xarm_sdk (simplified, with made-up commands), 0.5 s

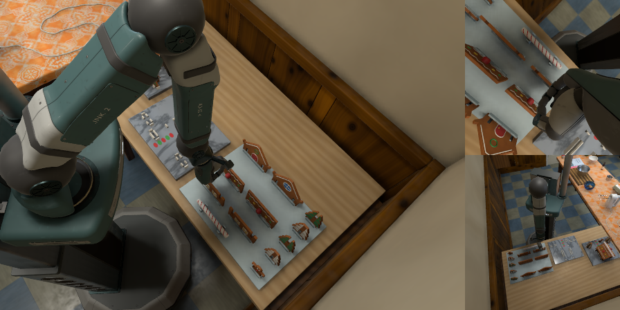R 403 142 134, 63 44 -64, -47 -43 -77, 0, tips 17 39 106, 19 51 107, 6 44 68. Base. Camera 340 -249 998, 10 45 -89, 100 -5 8
arm.set_servo_cartesian([402.7, 142.5, 133.8, -129.8, -3.6, -51.8])
arm.set_gripper_position(0)
arm.move_thumb(17.3, 39.1, 106.2)
arm.move_index(19.3, 50.9, 107.5)
arm.move_middle(6.4, 43.9, 68.3)
base.move(0.0, 0.0, 0.0)

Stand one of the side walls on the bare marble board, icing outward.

arm.set_servo_cartesian([364.3, 116.9, 98.0, -142.9, 0.1, -53.6])
arm.set_gripper_position(5)
arm.move_thumb(17.5, 40.5, 105.4)
arm.move_index(19.4, 49.7, 106.7)
arm.move_middle(6.2, 43.8, 68.7)
